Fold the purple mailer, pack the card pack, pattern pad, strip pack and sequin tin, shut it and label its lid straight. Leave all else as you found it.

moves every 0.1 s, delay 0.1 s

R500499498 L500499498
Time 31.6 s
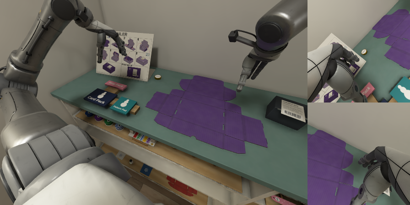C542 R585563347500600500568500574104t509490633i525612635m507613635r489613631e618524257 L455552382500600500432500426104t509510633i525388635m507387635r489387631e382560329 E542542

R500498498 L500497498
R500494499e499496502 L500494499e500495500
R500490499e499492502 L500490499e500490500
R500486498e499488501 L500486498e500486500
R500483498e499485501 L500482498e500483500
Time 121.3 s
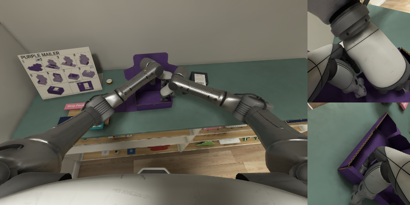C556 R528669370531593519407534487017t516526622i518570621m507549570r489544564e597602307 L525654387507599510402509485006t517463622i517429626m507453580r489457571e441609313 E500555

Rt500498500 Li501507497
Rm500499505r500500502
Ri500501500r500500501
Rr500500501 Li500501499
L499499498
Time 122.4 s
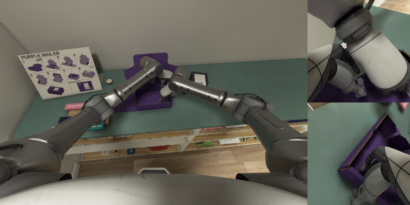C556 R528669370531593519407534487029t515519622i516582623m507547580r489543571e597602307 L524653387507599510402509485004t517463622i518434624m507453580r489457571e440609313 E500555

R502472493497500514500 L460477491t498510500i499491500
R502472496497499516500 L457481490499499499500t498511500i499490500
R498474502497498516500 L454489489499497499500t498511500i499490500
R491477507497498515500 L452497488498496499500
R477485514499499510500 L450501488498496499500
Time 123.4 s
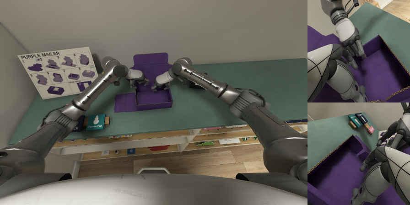C556 R510655379494599515402497483029t515519622i516582623m507547580r489543571e592600311 L477644377510599509404512474029t515481622i517418624m507453580r489457571e401614296 E500555

R499540499 L454500487498496499500e474499478
R501536498 L454501487498496499500e476499478
R502526498 L453503488498495499500
R501516499 L454507489498495499500
R501511499 L461519490499496499500
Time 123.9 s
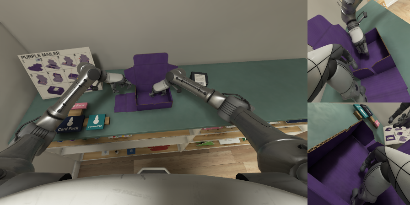C556 R508673381494599516401497483029t515519622i516582623m507547580r489543571e584607309 L451645370512599506407513465029t515481622i517418624m507453580r489457571e385614283 E500555

R500510499 L470531492
R501510499 L483541495499499500500
Rt500500502i500501501 L493544499
Rt500501503i500501502 L499529500
hold
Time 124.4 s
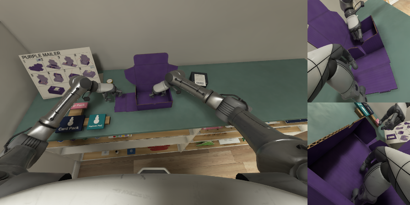C555 R508675382495598517401497483030t515518620i517582622m507547580r489543571e582608311 L437662368513599505409514461029t515481622i517418624m507453580r489457571e382617275 E500555

hold
Rt500500504
hold
Ri500502502
L501500502
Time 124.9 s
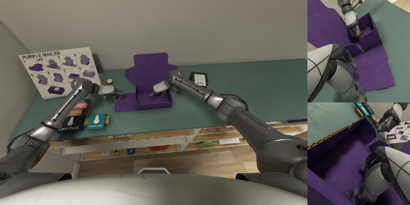C555 R508675382495598517401498483030t515519621i517582623m507547580r489543571e582607311 L436665368513599506409514461029t515481622i517418624m507453580r489457571e383618275 E500555

Ri499502502 L502499503
L502499502
Rt499500504
hold
hold
L500506512500503500500
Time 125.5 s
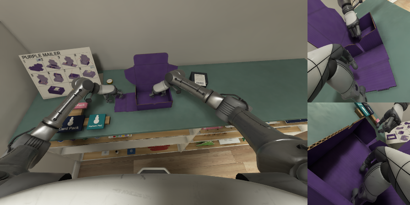C555 R508675382495598517401498483029t515519622i516582624m507547580r489543571e582607311 L437664369513599506409514461029t515481622i517418624m507453580r489457571e383618276 E500555

Rt499499503 L500512522500506500500
L502516517
Ri499503501 L502518505
Rt499498503 L501516500
L502512500
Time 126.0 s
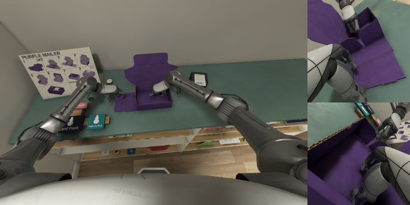C555 R508675382495598517401498483029t515520622i516583624m507547580r489543571e582607311 L437672375513599505407514466029t515481622i517418624m507453580r489457571e387617283 E500555

L504507501
L506503501
Ri499503500 L508501501
Rt499497503 L508501501
L506501500
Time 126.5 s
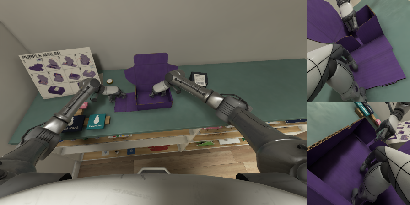C555 R508675382495598517401498484029t515519622i516583624m507547580r489543571e582607311 L439674375513599505407514466033t514485622i517418624m507453580r489457571e390619283 E500555

L505501500t501495500
Lt501494500
Lt501492500
Lt502491500
Ri500501501 L504501500500500499500t502490500
L505500500501500497500
L505498500502500495500t502489499
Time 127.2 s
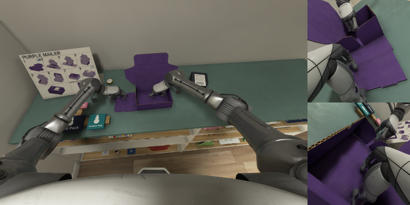C555 R508675382496598517401499484030t514519622i516583623m507547580r489543571e583607311 L440674375513599505407514466035t514486623i517418624m507453580r489457571e390619283 E500555

L505495500502500494500t502487499
L504491500502500493500
L505488500502500493500t503485498
L506489500502500494500t503484497
L507490501501500496500t503483497
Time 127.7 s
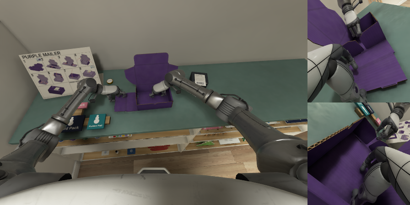C555 R508675382496598517401499484030t514518622i516583623m507547580r489543571e583607311 L440671375522597509409524467035t513487623i517418624m507453580r489457571e389619281 E500555

L509490501501500497500t503482497
L510490501501500496500t504482496
L510491501501500495500t504481496
Rt500500504 L510492500501500495500t504480496
L511493499501500495500
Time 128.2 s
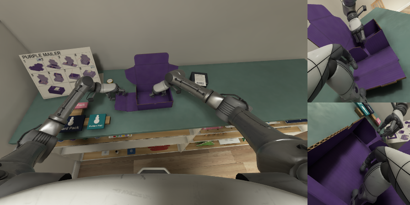C555 R509675383496598517401499484031t514518622i516582623m507547580r489543571e583607311 L442665375528596511410529468033t514485622i517418624m507453580r489457571e389619280 E500555

L512494498502500494500
L514494497502500493500t503484499
Rt500501503 L513497496501500493500t502488500
L505505499500500497500t501493502
L493510504499499501500t499505503
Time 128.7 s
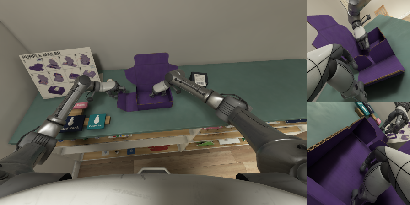C555 R508675383496598517401499484031t514518622i516583624m507547580r489543571e583607311 L445660374536592513413538469018t517470619i517418624m507453580r489457571e388620278 E500555

L486510503499500503500t498511503
L485511500499500503500t498511502
L486511498
L488511498t500504500
L493513500500500501500
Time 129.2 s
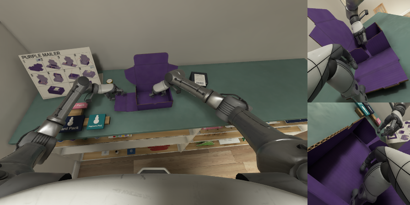C555 R508675382496598517401499483031t514518622i516583624m507547580r489543571e582607311 L439666375533594512412535469028t515479623i517418624m507453580r489457571e388619279 E500555

L499515501
Rt500501503i499500500 L503512501500500500500
L506506500500500498500
L511501501501500498500
L516498502501500498500
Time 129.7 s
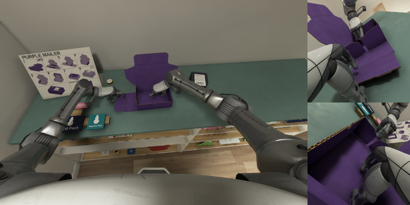C555 R508675382496598517401499484031t514518622i516583624m507547580r489543571e582607311 L438672375534593512412536469030t514481622i517418624m507453580r489457571e389621279 E500555

L516489500501500498500
L514481498501500497500
L514478496501500497500
Rt500502502i500499500 L517477495501500498500
L520476495
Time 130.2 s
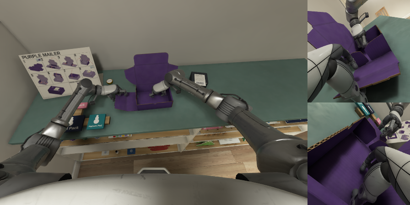C555 R508675382496598517401499484031t514518622i516583624m507547580r489543571e582607311 L446665374538592514414540469031t514482622i517418624m507453580r489457571e390622277 E500555

L522477495500500499500
L525478498t501498500
L528479501499500501500
L531481503499500503500
Rt500503503 L533485503499500503500t501497500
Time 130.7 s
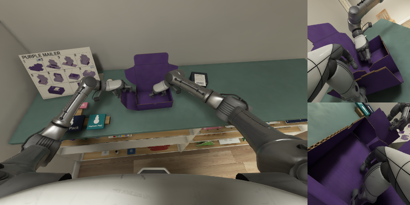C555 R508675382496598517401499484031t514518622i516583623m507547580r489543571e582607311 L458652372538591514414540469031t514483622i517418624m507453580r489457571e391622278 E500555

L534488504498500503500
L530491504498500504500t501497499
L507497501498500505500t501495499
Ri500499500 L482500498498500505500
Rt500503503 L469498497498500506500t501496500
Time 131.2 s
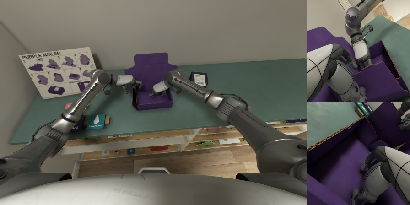C555 R508675382496598517401499484031t514518622i516583623m507547580r489543571e582607311 L471646373530595511411532468031t514482622i517418624m507452580r489457571e395621285 E500555

L467493497498500506500e484489499
L470489497497500507500
L474487498496500508500
Ri500498501 L484491500t500501500
Rt500503503 L495497500499500502500t500502501
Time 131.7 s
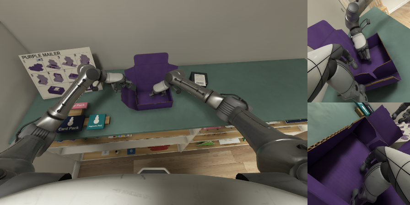C555 R508675382496598517401499484030t514519622i516583623m507547580r489543571e582607311 L454642372518598507408519467027t515478622i517418624m507453580r489457571e386614285 E500555

L500500500
Ri500499500 Lt500502500
hold
Rt500504503
hold
L500501500
hold
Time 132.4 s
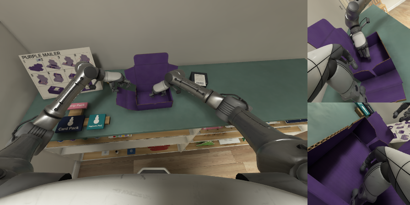C555 R508675382496598517401499484030t514519622i516583623m507547580r489543571e582607311 L453641371516599506407517467030t514481622i517418624m507453580r489457571e385613286 E500555

hold
hold
L489505492502492499500
L478510484505485499500
L473511480506483499500
L473511481505483498500
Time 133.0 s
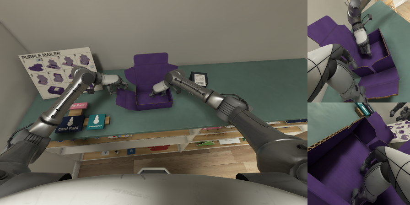C556 R508675382496598517401499484030t515519622i516583623m507547580r489543571e582607311 L448644368516598511412519457030t514481622i517418624m507453580r489457571e382616276 E500555

L474512482505483498500e500519452
L476514482505483498500
L479518484505485498500
L483523488506488496500
Rt500503502 L491530494508494494500
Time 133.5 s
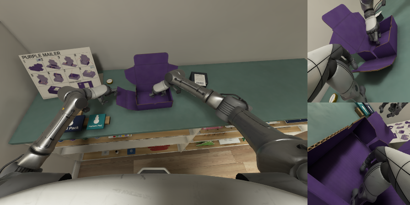C555 R508675383496598517401499484030t514519622i516582623m507547580r489543571e582607311 L434651359515596525430528434030t514481622i517418624m507453580r489457571e382626250 E500555

L501534499509499493500
L512521503508504494500
L523505504506508495500
Ri499500500 L528496505505510496500
L529494506504510496500
